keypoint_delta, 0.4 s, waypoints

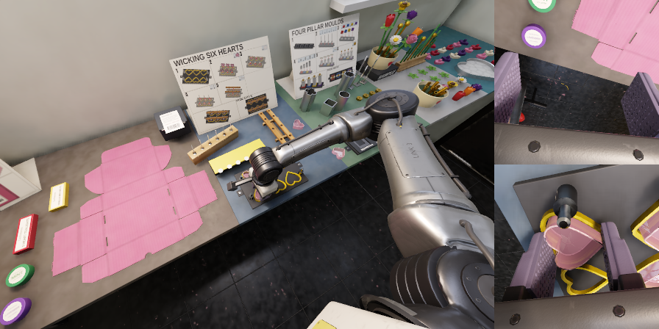R 49 586 258, 0 100 0, -46 0 89, 43. L -603 356 49, 0 100 0, 79 0 61, 94. Camera 1399, 0 85 53, 100 0 0

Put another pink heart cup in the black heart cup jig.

R500501500507500489493500511 L500500500
